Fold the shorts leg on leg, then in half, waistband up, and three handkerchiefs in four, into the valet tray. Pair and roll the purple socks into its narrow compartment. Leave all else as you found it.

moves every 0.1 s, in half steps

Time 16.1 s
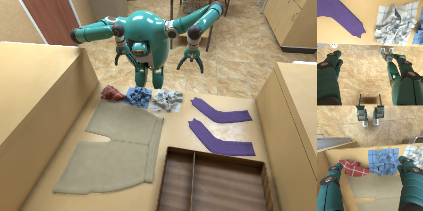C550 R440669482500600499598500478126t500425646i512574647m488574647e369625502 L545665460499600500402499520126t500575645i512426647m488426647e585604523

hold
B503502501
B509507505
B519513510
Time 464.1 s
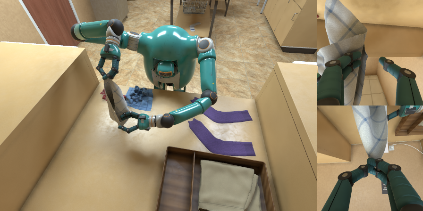C550 R440616387482553417598500479000t500500641i512501644m488500643e390606472 L447677371401511507493500400041t500530646i512472647m488471647e567678410

L479502501
L481502502
L481502502
L485502499
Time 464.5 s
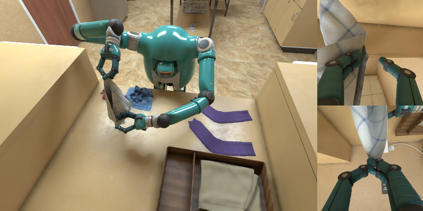C550 R440616387482553417598500479000t500500641i512501644m488500643e390606472 L443678372401511507493500400041t500530646i512472647m488471647e563678410

L491500500
hold
hold
hold
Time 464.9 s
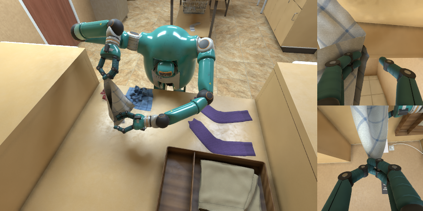C550 R440616387482553417598500479000t500500641i512501644m488500643e390606472 L442678372401511507493500400041t500530646i512472647m488471647e561677410

hold
hold
hold
hold
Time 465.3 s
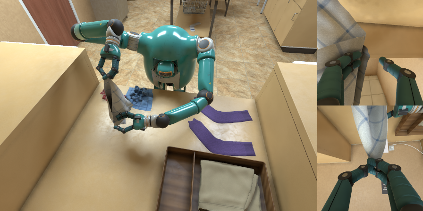C550 R440616387482553417598500479000t500500641i512501644m488500643e390606472 L442678372401511507493500400041t500530646i512472647m488471647e562677410

hold
hold
R500500500500498500500 L503500499
R500500500500492500500 L514500498500502500500
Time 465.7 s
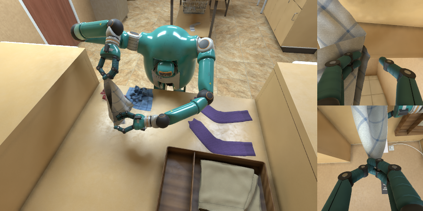C550 R440616387483553417598500479000t500500641i512501644m488500643e389606473 L442678372401511507493500400041t500530646i512472647m488471647e562677410

R500500500500488500500 L530500497
R500500500500484500500 L539500498500504500500
R499500502500482500500 L542498497
R497500501498482499500 L539498498500504500500
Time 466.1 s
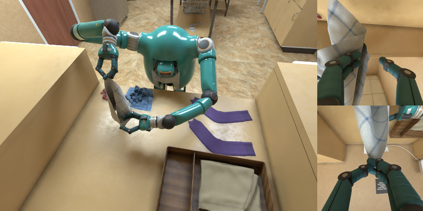C550 R441616387493553415600500492000t500500641i512501644m488500643e387608476 L451678371401511509491500400041t500530646i512472647m488471647e568678410

R497498501498482499500 L538498499500504500500
R498500499500480500500 L538500501500504500500
R498500499500480500500e487506525 L535500502500504500500
R498500499500480500500 L533500501500504500500
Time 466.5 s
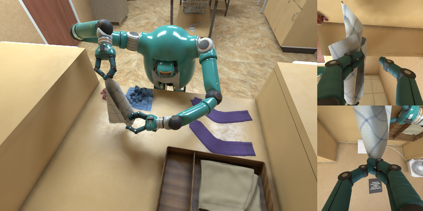C550 R440616387505553415600500506000t500500641i512501644m488500643e384610481 L459677371401511512488500401041t500530646i512472647m488471647e574679411

R497498501500480500500 L531498505499504502500
R498502499501478498500 L530504506502504501500
R498500499501478498500 L528500507500504500500
R498498499500480500500 L527498509500504500500
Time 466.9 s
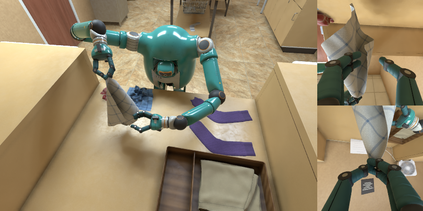C550 R440616387518553417598500522000t500500641i512501644m488500643e381612485 L465677373402511514485500401041t500530646i512472647m488471647e579679412

R498500499500482500500t500514492 L524500510
R500500500500482500500 L521500511500504500500
R500500500500482500500 L520500510
R497500501500484500500m500489494 L515500510
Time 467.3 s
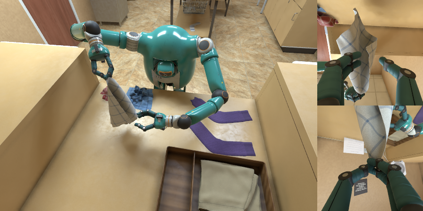C550 R440616387529553420594500534000t500500642i512501644m488501644e380613487 L470677375402511516484500401041t500530646i512472647m488471647e584680413

R498500499500486500500i500488494 L512500511500502500500
R498500499498490499500 L508500506
hold
R500500500500500500500
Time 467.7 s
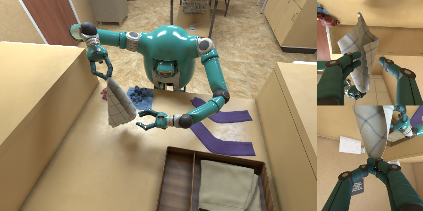C550 R440616387534553422592500539000t500500642i512501644m488501644e380614488 L471678376402511517483500401041t500530646i512472647m488471647e586680413

hold
hold
hold
hold
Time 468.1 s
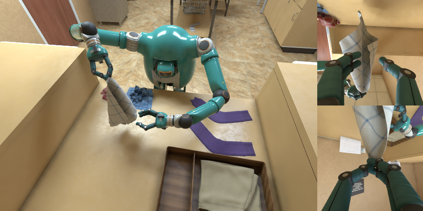C550 R440616387533553422592500539000t500500642i512501644m488501644e380614488 L471678376402511517483500402041t500530646i512472647m488471647e586680413

hold
hold
hold
hold
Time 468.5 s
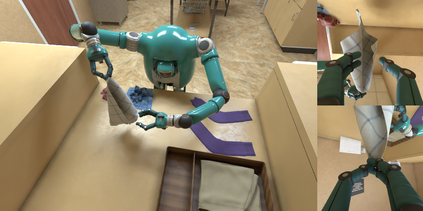C550 R440616387533553422592500539000t500500642i512501644m488501644e380614488 L471678376402511517483500402041t500530646i512472647m488471647e586680413

hold
hold
hold
hold
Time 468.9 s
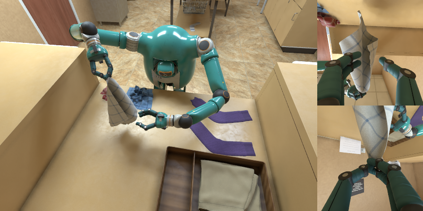C550 R440616387533553422592500539000t500500642i512501644m488501644e380614488 L471678376402511517483500402041t500530646i512472647m488471647e586680413

hold
hold
hold
hold
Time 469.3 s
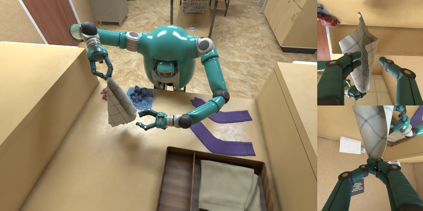C550 R440616387533553422592500539000t500500642i512501644m488501644e380614488 L471678376402511517483500402041t500530646i512472647m488471647e586680413

hold
hold
hold
hold
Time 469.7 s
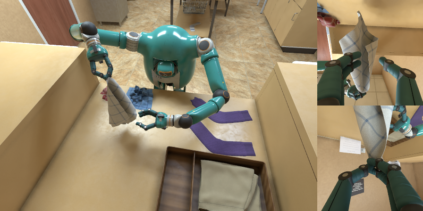C550 R440616387533553422592500539000t500500642i512501644m488501644e380614488 L471678376402511517483500402041t500530646i512472647m488471647e586680413

hold
hold
hold
hold
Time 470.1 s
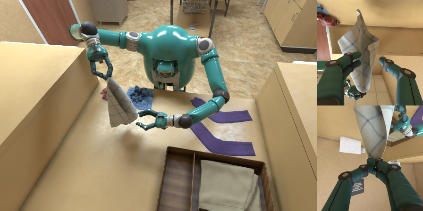C550 R440616387533553422592500539000t500500642i512501644m488501644e380614488 L471678376402511517483500402041t500530646i512472647m488471647e586680413

hold
hold
hold
hold
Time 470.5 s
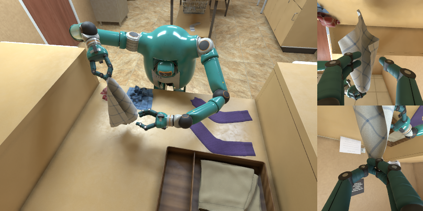C550 R440616387533553422592500539000t500500642i512501644m488501644e380614488 L471678376402511517483500402041t500530646i512472647m488471647e586680413

hold
hold
hold
hold
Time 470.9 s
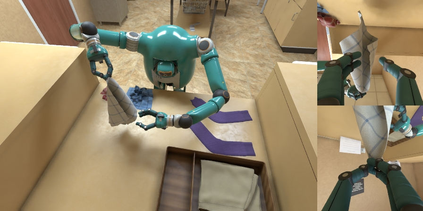C550 R440616387533553422592500539000t500500642i512501644m488501644e380614488 L471678376402511517483500402041t500530646i512472647m488471647e586680413

hold
hold
hold
hold
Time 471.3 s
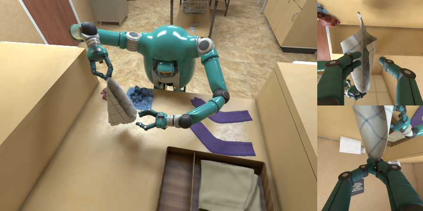C550 R440616387533553422592500539000t500500642i512501644m488501644e380614488 L471678376402511517483500402041t500530646i512472647m488471647e586680413

hold
hold
hold
hold
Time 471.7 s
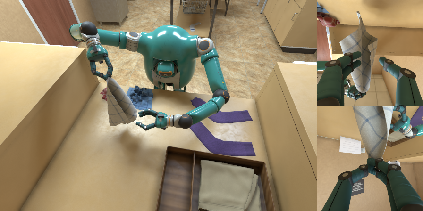C550 R440616387533553422592500539000t500500642i512501644m488501644e380614488 L471678376402511517483500402041t500530646i512472647m488471647e586680413

hold
hold
hold
hold
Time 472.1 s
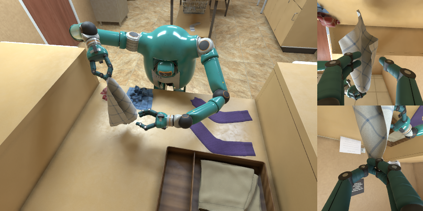C550 R440616387533553422592500539000t500500642i512501644m488501644e380614488 L471678376402511517483500402041t500530646i512472647m488471647e586680413

hold
hold
hold
hold
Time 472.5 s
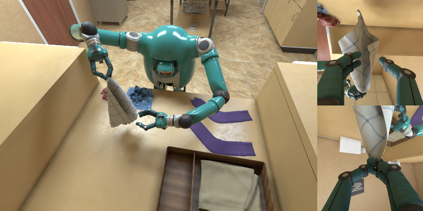C550 R440616387533553422592500539000t500500642i512501644m488501644e380614488 L471678376402511517483500402041t500530646i512472647m488471647e586680413

hold
hold
hold
hold
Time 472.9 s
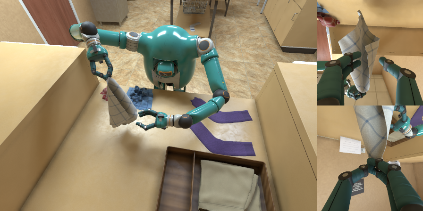C550 R440616387533553422592500539000t500500642i512501644m488501644e380614488 L471678376402511517483500402041t500530646i512472647m488471647e586680413

hold
hold
hold
hold
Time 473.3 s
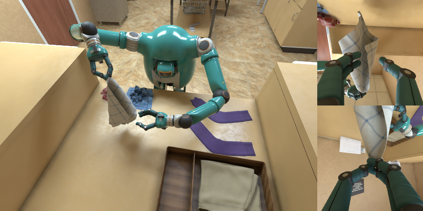C550 R440616387533553422592500539000t500500642i512501644m488501644e380614488 L471678376402511517483500402041t500530646i512472647m488471647e586680413

hold
hold
hold
hold
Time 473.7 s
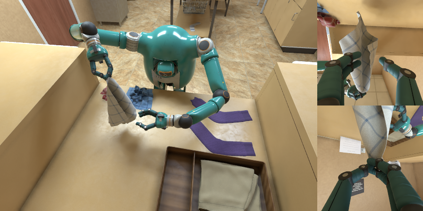C550 R440616387533553422592500539000t500500642i512501644m488501644e380614488 L471678376402511517483500402041t500530646i512472647m488471647e586680413

hold
hold
hold
hold
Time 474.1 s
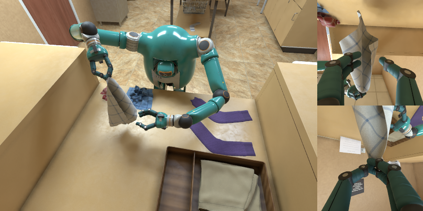C550 R440616387533553422592500539000t500500642i512501644m488501644e380614488 L471678376402511517483500402041t500530646i512472647m488471647e586680413

hold
hold
hold
hold
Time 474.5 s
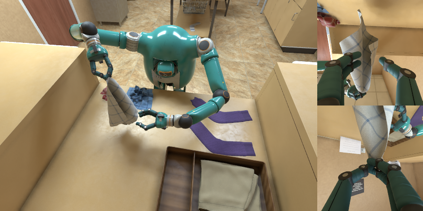C550 R440616387533553422592500539000t500500642i512501644m488501644e380614488 L471678376402511517483500402041t500530646i512472647m488471647e586680413

hold
L490500502
L478500504
L470502505
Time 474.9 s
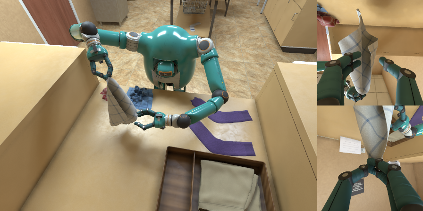C550 R440616387533553422592500539000t500500642i512501644m488501644e380614488 L469678376402511517483500402041t500530646i512472647m488471647e584680413

L470502503
L470502503
L468502502t500499500m500501500
L465502502
